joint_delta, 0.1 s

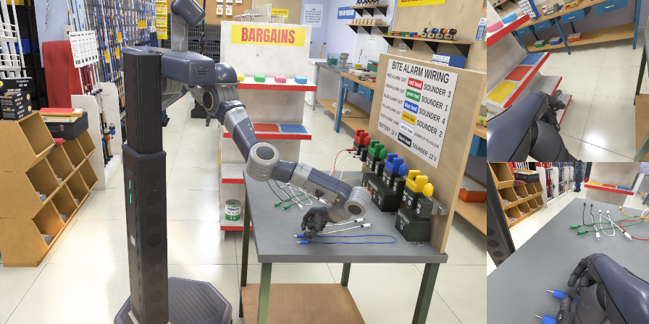R joints 88 62 -77 33 89 -113 -104, 208 -543 13, -43 25 -87, 49 87 1, 8, tips 17 30 107, 18 64 108, 6 43 74, -10 41 66, -21 39 59. L joints 100 46 -77 131 55 -86 30, 375 287 182, 4 -26 -97, -98 -17 0, 72, tips 15 12 123, 15 -106 124, 6 -44 74, -10 -40 66, -21 -39 59. Torso joints 628. Base. Camera -643 -1360 661, 55 76 -33, 82 -57 5

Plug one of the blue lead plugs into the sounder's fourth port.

R495490497486491510485501t500500500i500500500m500500500r500500500l501500500 L499500500500499500501500t500500500i500500500m500500500r500500500l499500500 B500500500
